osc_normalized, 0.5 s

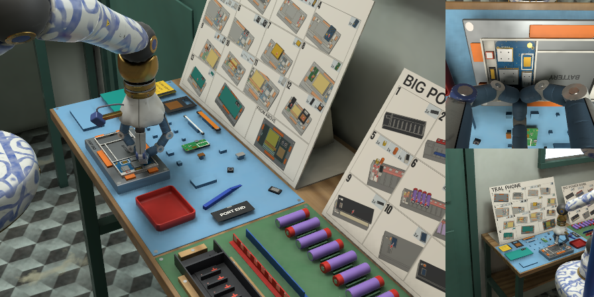R 424 -76 28, 0 1 -100, 50 87 0, 2, tips 0 -9 131, 8 5 131, -8 4 131. Base. Camera 40 -1073 717, 42 74 -53, 87 -49 0

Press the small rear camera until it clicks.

[0.005, -0.002, 0.131, 0.000, 0.000, 0.000, 1.00, 0.000, 0.006, -0.015, -0.003, -0.004, -0.013, 0.001, -0.001, -0.013, 0.000, 0.000, 0.000]
